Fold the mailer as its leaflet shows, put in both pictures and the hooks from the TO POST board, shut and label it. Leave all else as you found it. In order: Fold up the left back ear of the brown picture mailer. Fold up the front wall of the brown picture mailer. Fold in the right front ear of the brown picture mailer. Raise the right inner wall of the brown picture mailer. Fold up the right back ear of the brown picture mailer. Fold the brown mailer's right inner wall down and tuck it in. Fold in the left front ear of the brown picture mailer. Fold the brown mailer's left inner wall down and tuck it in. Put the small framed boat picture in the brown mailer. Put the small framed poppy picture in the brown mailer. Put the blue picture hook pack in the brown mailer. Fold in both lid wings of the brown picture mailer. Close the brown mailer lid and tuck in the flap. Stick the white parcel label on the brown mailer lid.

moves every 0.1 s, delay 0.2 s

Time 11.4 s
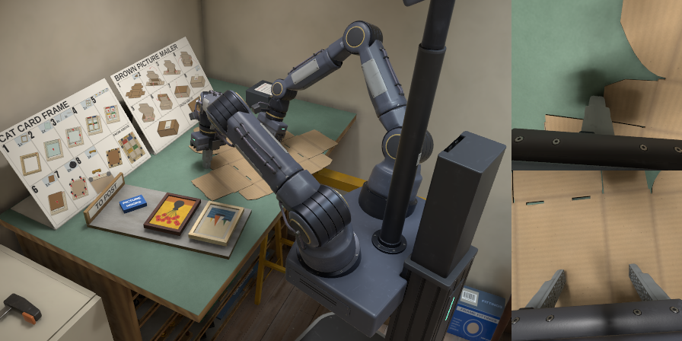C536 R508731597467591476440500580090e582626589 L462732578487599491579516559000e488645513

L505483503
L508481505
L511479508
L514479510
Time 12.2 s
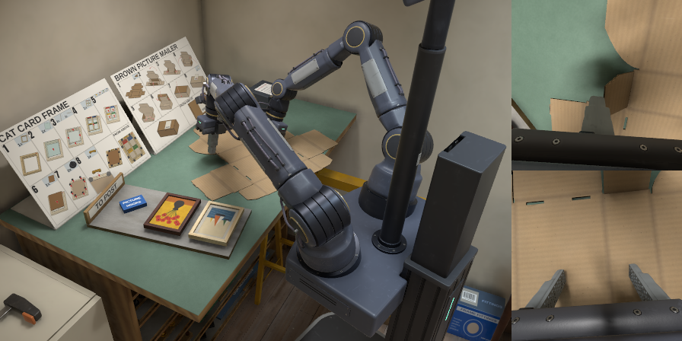C536 R508731597467591476440500580090e582626589 L469718583486599490579517559000e493641515

L523503516505500493500
L522507515505500492500
L519512514506500492500
L516516512506500492500
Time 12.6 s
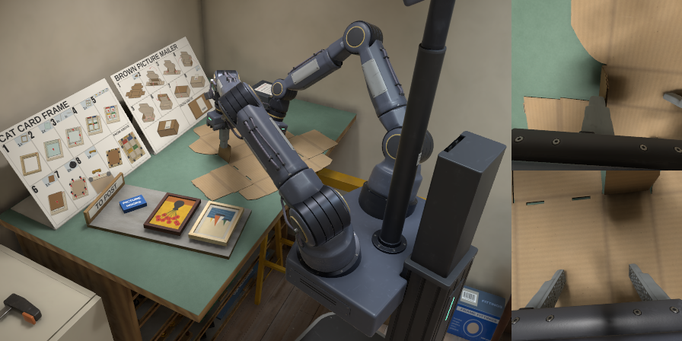C536 R508731597467591476440500580090e582626589 L479720590496600497580505559000e494643517

L512517509506500493500
L510517506506500493500
L506514504505500494500
L503512502503500496500
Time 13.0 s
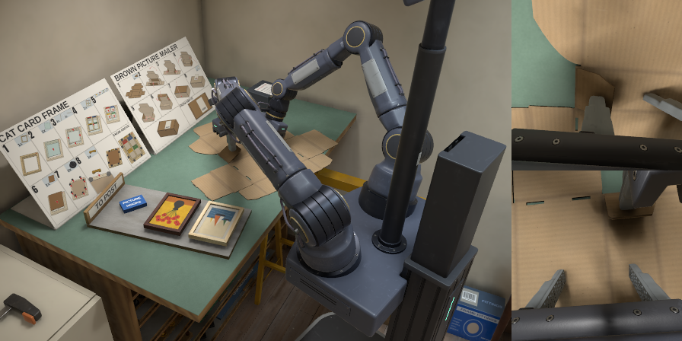C536 R508731597467591476440500580090e582626589 L485727594507600506580491559000e491646517

L502507501502500498500
hold
hold
L500489499499500501500
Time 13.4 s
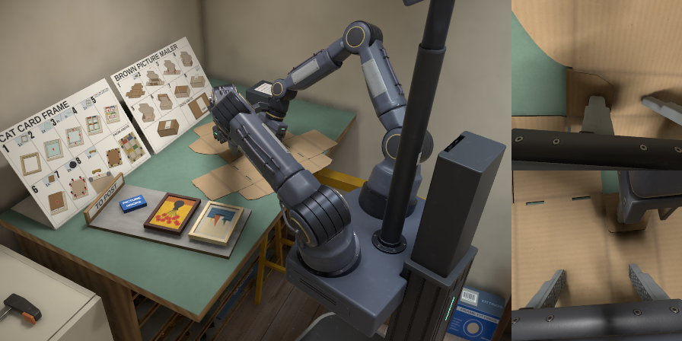C536 R508731597467591476440500580090e582626589 L486730595511599509580486559000e490648516

L501478498498500502500
L503465497497502503500
L507459493497506504500e508481495
L518471482498516502500
